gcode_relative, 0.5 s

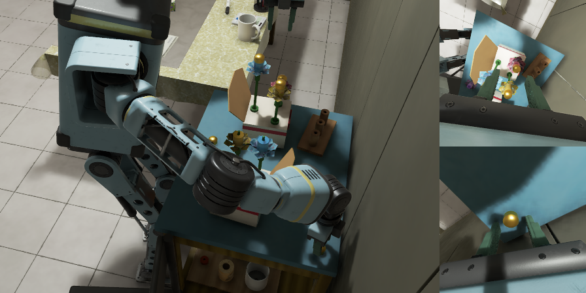R 532 -423 32, 8 -6 -100, 59 80 0, 47. L 443 111 359, 0 0 -100, 100 -10 0, 47. Base. Camera 232 -992 1055, 2 67 -74, 100 -2 1

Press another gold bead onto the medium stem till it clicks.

T1 G91 G1 X-1.6 Y-2.1 Z-16.7
